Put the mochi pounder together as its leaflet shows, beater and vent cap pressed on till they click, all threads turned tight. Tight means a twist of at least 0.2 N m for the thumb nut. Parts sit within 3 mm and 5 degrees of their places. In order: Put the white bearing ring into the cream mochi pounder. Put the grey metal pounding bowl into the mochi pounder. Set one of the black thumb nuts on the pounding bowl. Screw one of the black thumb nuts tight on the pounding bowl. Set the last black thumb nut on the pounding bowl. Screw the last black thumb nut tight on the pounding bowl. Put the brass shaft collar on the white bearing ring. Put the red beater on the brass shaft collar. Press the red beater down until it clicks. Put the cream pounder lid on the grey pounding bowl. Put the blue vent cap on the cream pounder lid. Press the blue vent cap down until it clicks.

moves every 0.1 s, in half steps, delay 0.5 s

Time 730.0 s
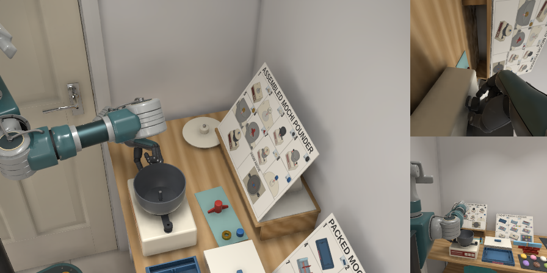C546 R463836534525564427596494528019t515523624i515570626m507543574r490540566l479539559e464753509

hold
R497500500t500505500i500494500
Rt500510500
Ri500494500
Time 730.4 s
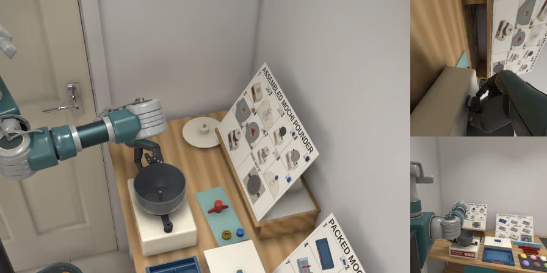C546 R464835533525564427596494528019t515523624i515570626m507543574r490540566l479539559e464753509

Rt499500500i500499499
Rt501511496i503484495m500500499r500500499l500500499
Rt502526490i505470488m500500497r500500497l501500497
Rt504536483i507462481
Rm500500497r500500497l501501497
R496500502500502500500t504535484m500500497r500500497
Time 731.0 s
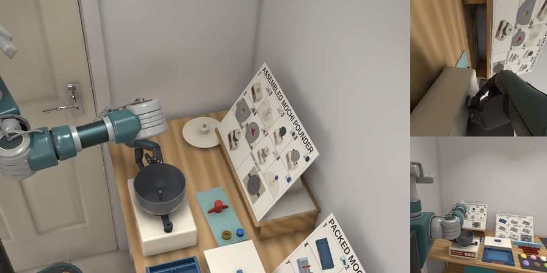C546 R464836533525564427596494528011t515529625i515567626m507543574r490540566l479539559e464753509

R497498503500516500500m500500497l500500498
R500498503500530500500t505534484m500500497r500500497l500500498
R500498503500538500500
R500498503500540500500i507464482m500500497r500501497l500501498e499514502
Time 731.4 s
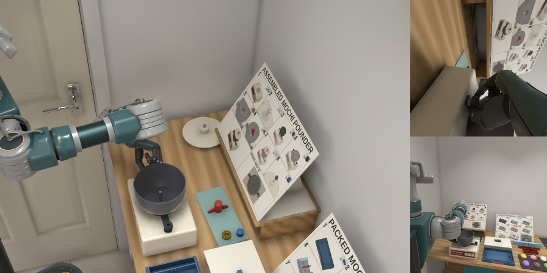C546 R464835533525564427596494528009t515530624i517565625m507544571r490540563l479539557e464753509

R500498503500542500500
R499496502500540500500t508535483i506466483m500500497l500501498
R497496503500526500500m500501498r500501499
hold
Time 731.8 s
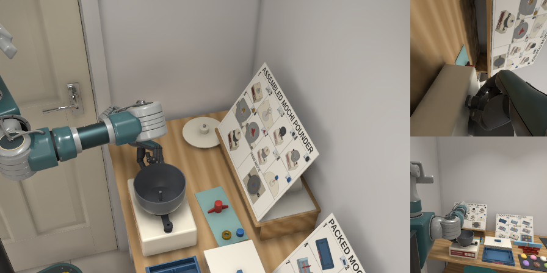C546 R464836533515564425599494514008t514530624i516564625m507544567r490540560l479540554e464755509

R495496503
Rt510535483m500501499r499501499l500501499
R495496503500504500500
R497496503500516500500
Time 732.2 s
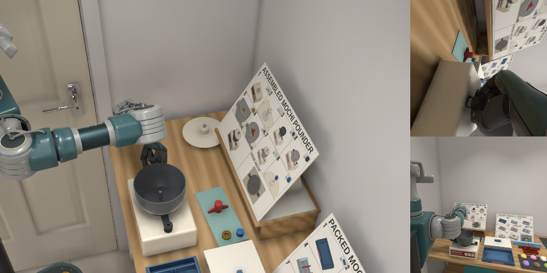C546 R464836533494564424599495487008t512530624i516563625m507544564r490541557l478541552e464758509

R499498502500528500500
R500498503500534500500
R500496503500536500500
R500496503500536500500
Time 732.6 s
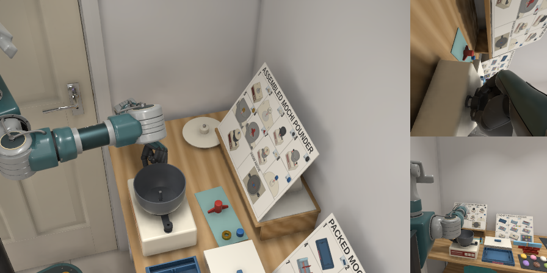C546 R464836533493564424599494486009t513530624i516563625m507545563r490542556l478542551e464758509

R500496503500536500500t511536483i506466484r500501500
R502496501500538500500
R502496501501538498500
R502496501501536498500t511536483i506468485
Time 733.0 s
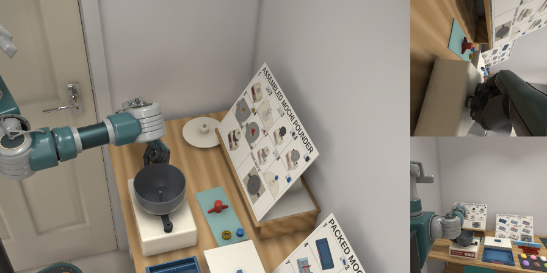C546 R464836532479564426595494469009t513530624i516563625m507545563r490542556l478542551e463757510

R505496507501534498500t510532485i506471487
R505498507500522500500t510530486i505473488
Rt510529487i505474489
Ri505475489
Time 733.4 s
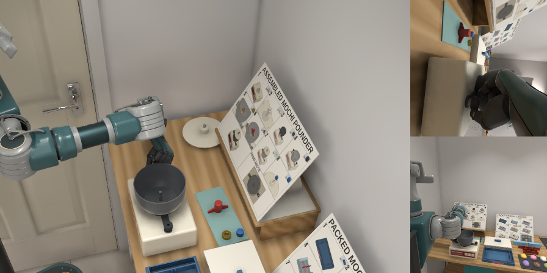C546 R464836532461563433584494446008t513531624i515562624m507545562r490543556l478542550e463757512

R502496507501502498500t510528488
Rt508522492i503481493
Rt503508498i501493498
Rt500499500i500501500
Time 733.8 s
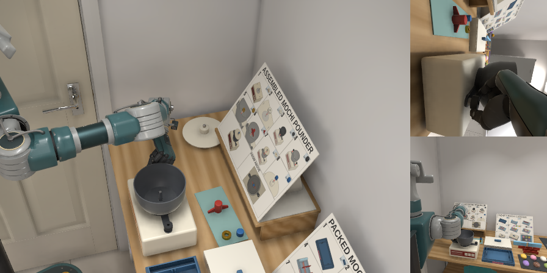C546 R464836532450563441573495432008t514531624i516562625m507545562r490543556l478542550e463757511

Ri500501500
Rt501499500i500501500
Rt501498500i501500500
Rt501494500i500504500m500500502r500499501l500499501
Rt501491500i500508500m500499505r500500503l501497503
Rt501494500i500508500m500499506r500499504l500499504
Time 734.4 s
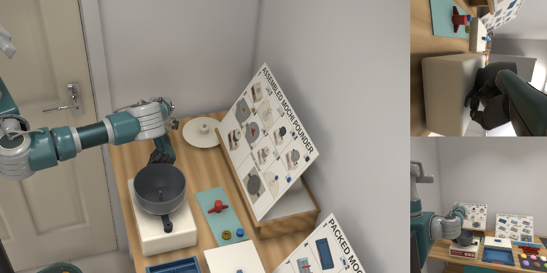C546 R464836532450564442573495432011t513529624i515564625m507545562r490543556l478542550e463757512

Ri500503500m500500506r500497505l501498504
Rm499500506r500497504l501499505
Rm499499505r500498504
Rr500500502l500501503
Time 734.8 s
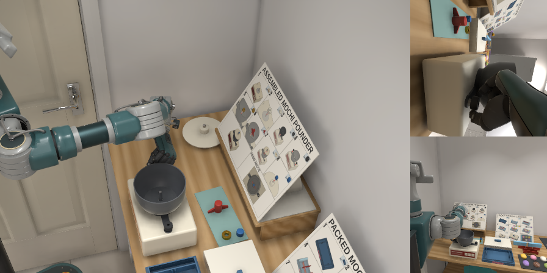C546 R465835533450564442572495431015t514526624i515567625m507545563r490543556l478542551e463757512

Rr500500502l500500502
hold
Rr500501501
Rr500501501
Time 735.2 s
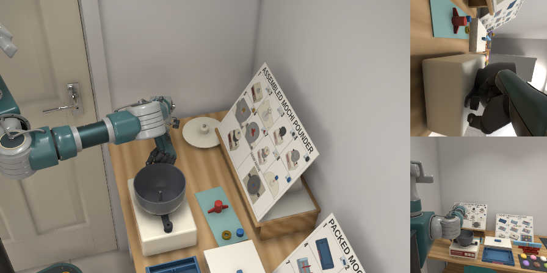C546 R465835533450564442572495431024t515520624i515574625m506545571r490540562l479539556e463757512

R496500502
hold
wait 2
R508492512511498496500t500498500i500502500
R524484525523496491500m500500501e506470489
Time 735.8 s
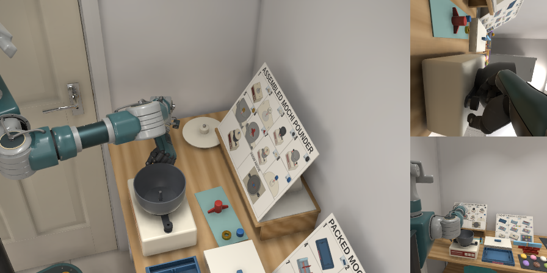C546 R465835533450564442572495431024t515520624i515574625m506543574r490540565l479539559e463757511

R548478526532494490500i500501500e511460478
R567480519533494491500e514464467
R588486494529494493500e518472453
R596492468523494491500e522482445
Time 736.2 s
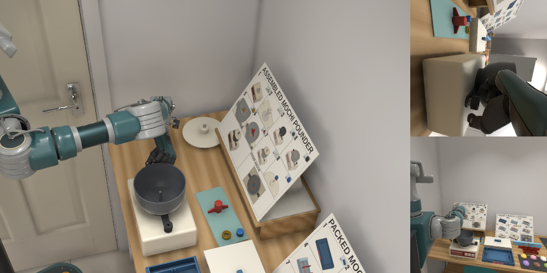C546 R465836533450564442572495431024t515520624i515574625m506543574r490540566l479539560e463757512

R595504444519494490500e522486432
R590514431519496487500e521492424
R584526426516496487500e519514420
R578532424514498486500e516528417
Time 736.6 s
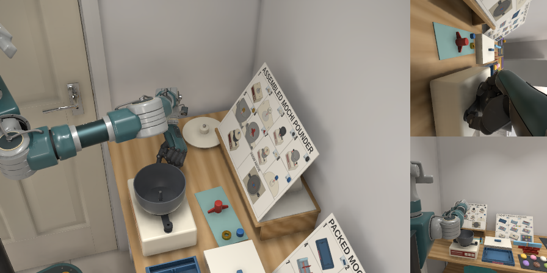C546 R476832538457578456575505434026t515518624i515575625m506543574r490540566l479539560e465750507

R571538419511498483500e513540418
R567536415510498482500e507532418
R561536410510498482500
R556536409511500483500
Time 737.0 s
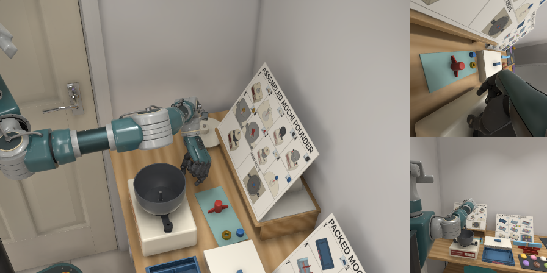C546 R497834527464587466578508438026t515518624i515575625m506543574r490540566l479539560e469747494

R548532416510500485500e494526428
R538526428509500486500
R521514458505500491500
hold
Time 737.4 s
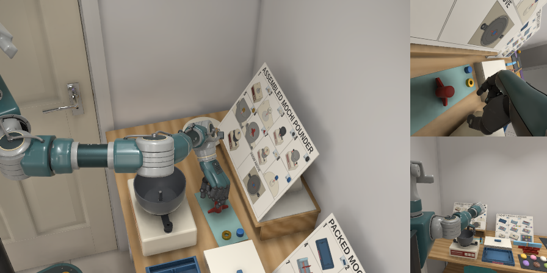C546 R513842510474593473579504439026t515518624i515575625m506543574r490540566l479539560e472753476

R499498502
hold
R497502500
R500522503
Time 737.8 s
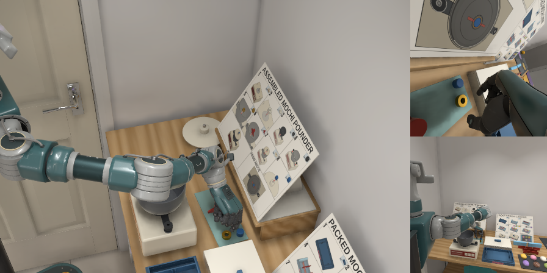C546 R523849494483596479580501439026t515518624i515575625m506543574r490540566l479539560e471757461

R502544507
R501552508
R499544504
R497524500
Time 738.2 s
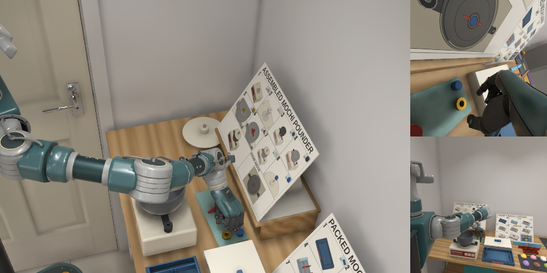C546 R524849494484597479580500439026t515518624i515575625m506543574r490540566l479539560e471757460

hold
hold
hold
hold
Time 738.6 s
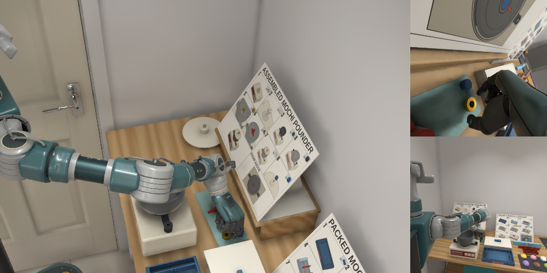C546 R525858495484596479579501439026t515518624i515575625m506543574r490540566l479539560e471762464

Rt501505500i500494500
Rt501511500i500489500
Rt500503500i500497499
Rt500508499i500492498m500500498r500500498l500501499
Rt501514497i502486496m500500497r500500497l501500497
Rt501517496i502484496m500500497r500500497l501501497
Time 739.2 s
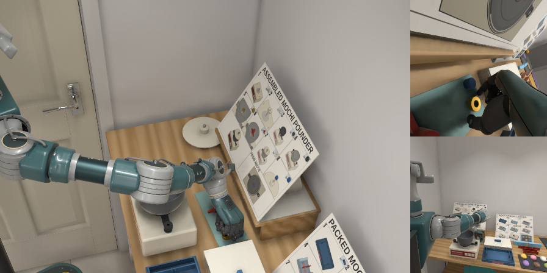C546 R525860495484597480580500439026t515518624i515575625m506543574r490540566l479539560e471764465

Rm500500497r500500497
Rm500500497r500500497l501500498
Ri502485496m500500497l500500498
Rm500500497r500500497l500500498
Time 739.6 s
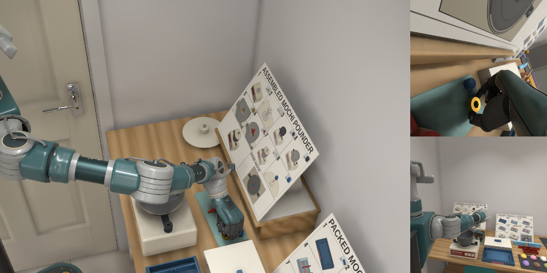C546 R525860495484597480580500439015t515525624i515568625m506543574r490540565l478539559e471764465

hold
Rt502516496m500500497r500501497l500501498
hold
R494484501m500500497l500501498
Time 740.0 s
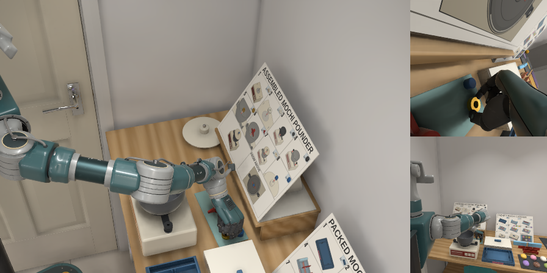C546 R525860495484597480580500439012t515527624i516566625m506543570r490540561l479540556e471764465

R489456504e502472488
R482426506m500501498r500501499l500501499e502456478
R471406510e498444467
R461400512500498500500
R456400513m500501500r499501499
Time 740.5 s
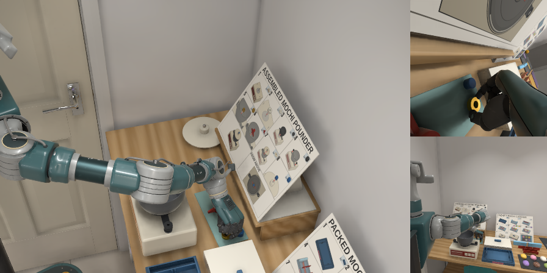C546 R525860495484597480579500439012t515527624i516566625m506543565r490541558l478541553e471764465

R455404514500498500500
R450404516e492454478
R448406517499498502500
R444408518499498502500
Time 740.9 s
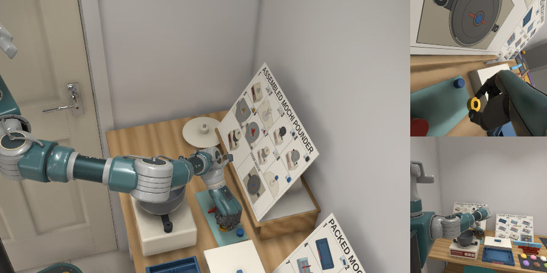C546 R522847496484597480580500439013t515527624i516566625m506544563r490542557l478542551e471756460

R435416519499498502500
R424426523499498502500
R413448524e496474502
R405474528
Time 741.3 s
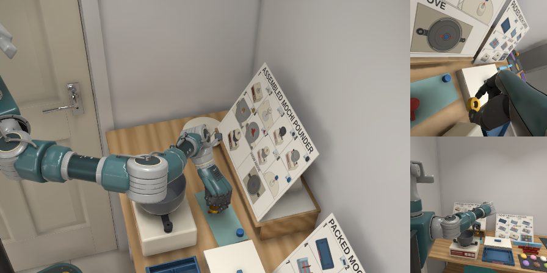C546 R513827498485597480581500441013t515527624i516566625m506545563r490542556l478542551e469746453

R402506528500502500500
R404534525500504500500
R418554518499506502500
R439560512e512526530
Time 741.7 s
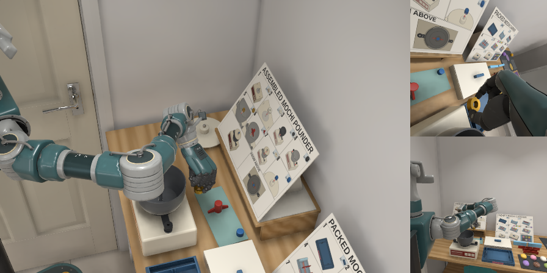C546 R500809502486597479582500442013t515527624i516566625m506545563r489542556l478542551e467739449

R462548505500504503500e507520524
R482524503502502501500
hold
hold
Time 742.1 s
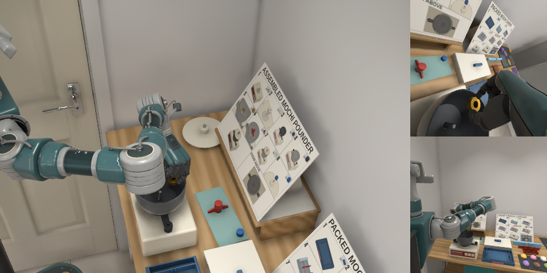C546 R480809507486597479581499441013t515527624i516566625m506545563r489542556l478542551e468738453

hold
hold
hold
R499498502
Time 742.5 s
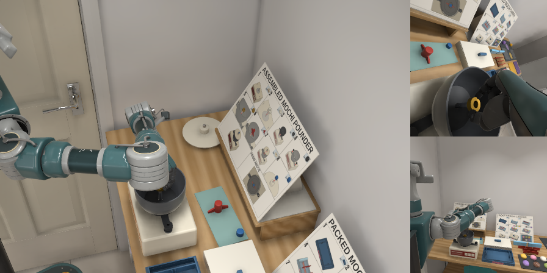C546 R472819509484597479579500439013t515527624i516566625m506545563r489542556l478542551e470742458

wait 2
Rt503515496r500501500
hold
R496502502
R496512499
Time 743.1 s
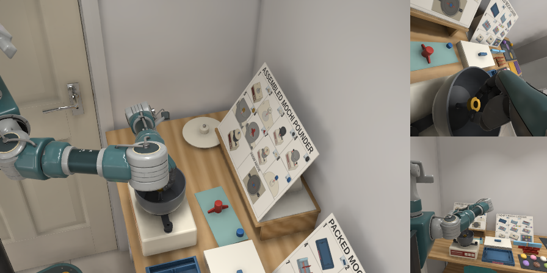C546 R472819509484597480579500439013t515527624i516566625m506545563r489542556l478542551e470742458

R495524496
R498528496
R498528499
R497528500
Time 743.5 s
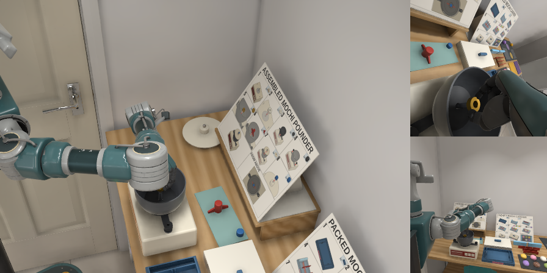C546 R472819509484597480579500439013t516527624i516566625m506545563r490543556l478542551e470742458

R497532500
R497534500
R496532502
R497520500
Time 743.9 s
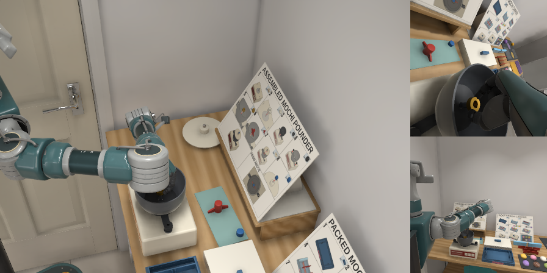C546 R472824508484597480579501439013t517527624i516566625m506545563r490543556l478542551e470744459

hold
R497500500
hold
Rt501512497i501489497
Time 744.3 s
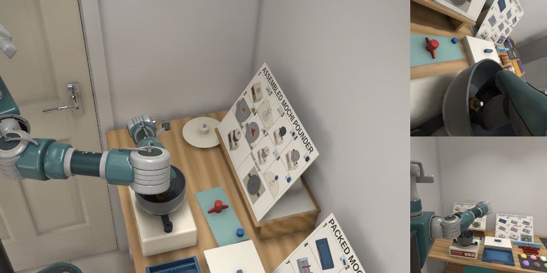C546 R472831508484597480579501439013t517527624i516566625m506545563r490543556l478542551e471748460

Rt500504499i500496499
Rt500499500i500501500
Rt500499500i500501500
Rt500498500i500502500
Rt500498500i500502500
Rt500494500i500506500m500499502r500499501l500499501
Rt500494500m500499505r500500503l500500503
Ri500504500m500498507r500498506l500499504
Ri500502500m500499507r500499503
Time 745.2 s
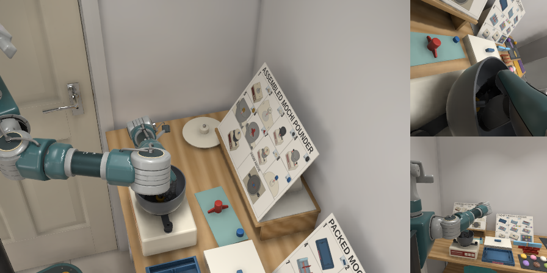C546 R472832508484597480579501439017t516525624i516568625m506545563r490543556l478542551e471749461

R497494500t499499500m500500506r500497504l501498504
R502470504503504497500r500498504
R508442509507508495500l501499503e495468491
R516418515509512492500m500500501
R524406517511514493500r500501501
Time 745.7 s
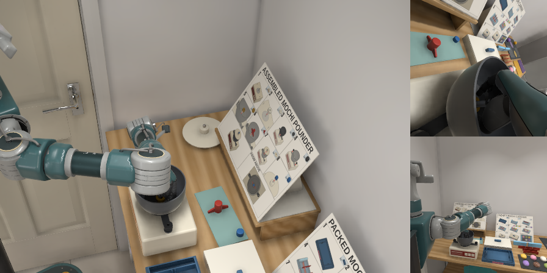C546 R472832508484597480579501439024t516520624i515574625m506544566r490542558l478541553e471749461

R542410519512514495500r500501501
R562424519514514493500l500500501e490456490
R580458522512516492500e495462503
R592494521511514493500e500484516
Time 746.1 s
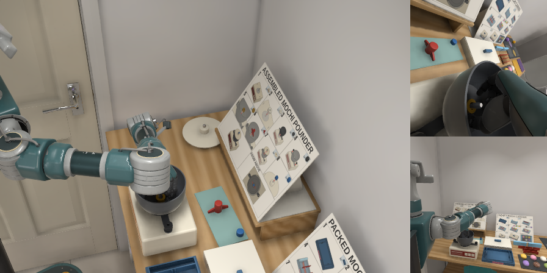C546 R473827509485597482578500437026t515518624i515575625m506544574r490539564l478539558e470746459

R588536515511512493500
R578564509512512492500
R563584505512512492500
R553592505512512492500
